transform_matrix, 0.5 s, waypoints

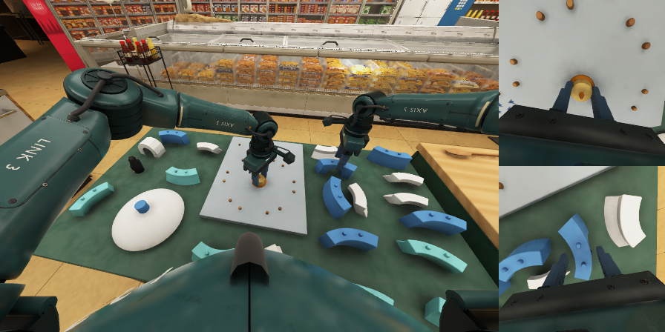R 541 -322 68, 0 0 -100, 95 -30 0, 54. L 480 -36 40, 1 -1 -100, -76 65 -1, 35. Base. Head 0 46. Camera 110 0 482, 70 0 -72, 0 -100 0
right matrix: 0.302 0.953 0.004 0.541 0.953 -0.302 -0.001 -0.322 0.001 0.004 -1.000 0.068; gripper: 0.054
left matrix: -0.648 -0.761 0.006 0.480 -0.761 0.648 -0.010 -0.036 0.004 -0.011 -1.000 0.040; gripper: 0.035
base: 0.000 0.000 0.000
head: 0.000 0.799

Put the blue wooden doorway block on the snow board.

right matrix: 0.304 0.953 0.011 0.541 0.953 -0.304 0.000 -0.323 0.003 0.010 -1.000 0.058
left matrix: -0.648 -0.761 0.006 0.480 -0.761 0.648 -0.010 -0.036 0.003 -0.011 -1.000 0.037; gripper: 0.000
